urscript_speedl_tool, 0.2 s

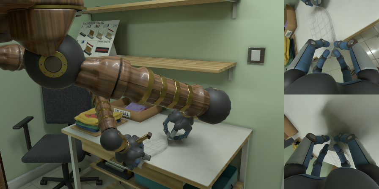R 138 579 1199, -34 84 43, -44 26 -86, 27, tips 0 -24 179, 23 0 179, 0 23 179, -23 0 179. L -37 581 994, 32 65 69, 88 7 -47, 28, tips 0 24 179, 23 0 178, 0 -24 179, -24 0 179. Base. Camera 617, -1 28 96, 100 4 0

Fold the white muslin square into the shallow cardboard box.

speedl(in_tool([0.015, -0.001, -0.007, -0.02, -0.02, 0.06]), a=5) # right
rq_move(212) # right
set_thumb([0.000, -0.011, 0.000]) # right
set_index([0.016, 0.000, -0.001]) # right
set_middle([-0.001, 0.015, -0.002]) # right
set_ring([-0.015, 0.000, -0.001]) # right
speedl(in_tool([-0.002, 0.009, -0.005, 0.00, 0.00, 0.00]), a=5) # left
rq_move(210) # left
set_thumb([0.000, 0.013, -0.002]) # left
set_index([0.019, 0.001, 0.002]) # left
set_middle([0.001, -0.012, -0.001]) # left
set_ring([-0.012, 0.001, -0.001]) # left
set_base([0.000, 0.000, 0.00])
